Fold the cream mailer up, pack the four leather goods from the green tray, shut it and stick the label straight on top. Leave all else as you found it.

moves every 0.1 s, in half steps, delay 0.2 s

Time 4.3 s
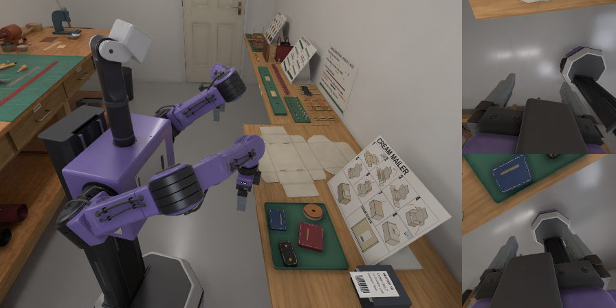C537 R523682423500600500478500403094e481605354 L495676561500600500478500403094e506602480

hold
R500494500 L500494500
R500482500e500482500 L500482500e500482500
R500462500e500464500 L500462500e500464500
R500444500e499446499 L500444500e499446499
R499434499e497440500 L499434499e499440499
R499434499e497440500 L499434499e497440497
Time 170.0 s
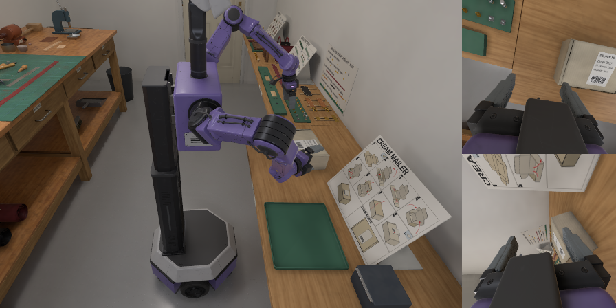C537 R600677483578515561483598497094e536602403 L585667585517598502514500401094e507573612

hold
hold
hold
hold
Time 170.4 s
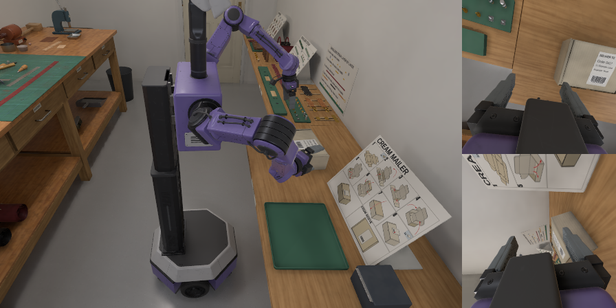C537 R600677483578515561483598497094e536602403 L585667585517598502514500401094e507573612

done
